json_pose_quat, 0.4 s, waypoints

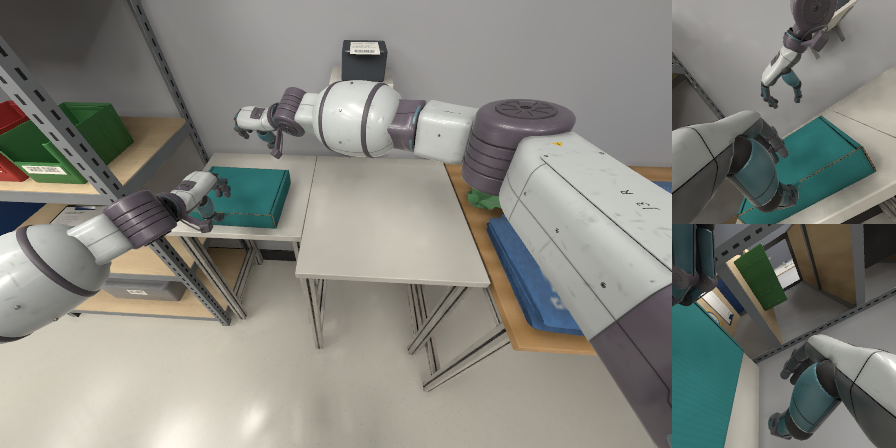R 946 246 178, 58 16 -80, 26 89 37, 60, tips 21 18 153, 30 98 154, 6 99 154. L 720 320 106, 43 -1 -90, -90 4 -43, 47, tips 22 -24 153, 30 -92 155, 6 -92 154. Base. Head 0 48. Camera 216 0 584, 67 0 -74, 0 -100 0
{"right": {"position": [0.946, 0.246, 0.178], "rotation": [0.283, 0.183, 0.931, 0.142], "gripper": 0.060, "thumb": [0.021, 0.018, 0.153], "index": [0.030, 0.098, 0.154], "middle": [0.006, 0.099, 0.154]}, "left": {"position": [0.720, 0.320, 0.106], "rotation": [0.154, -0.675, 0.705, -0.157], "gripper": 0.047, "thumb": [0.022, -0.024, 0.153], "index": [0.030, -0.092, 0.155], "middle": [0.006, -0.092, 0.154]}, "base": [0.000, 0.000, 0.000], "head": [0.000, 0.839]}

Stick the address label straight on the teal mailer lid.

{"right": {"position": [0.921, 0.212, 0.218], "rotation": [0.339, 0.242, 0.886, 0.205], "gripper": 0.053, "thumb": [0.021, 0.020, 0.153], "index": [0.030, 0.096, 0.154], "middle": [0.006, 0.096, 0.154]}, "left": {"position": [0.721, 0.320, 0.121], "rotation": [0.145, -0.677, 0.707, -0.148], "gripper": 0.045, "thumb": [0.022, -0.025, 0.154], "index": [0.030, -0.091, 0.155], "middle": [0.006, -0.091, 0.154]}}
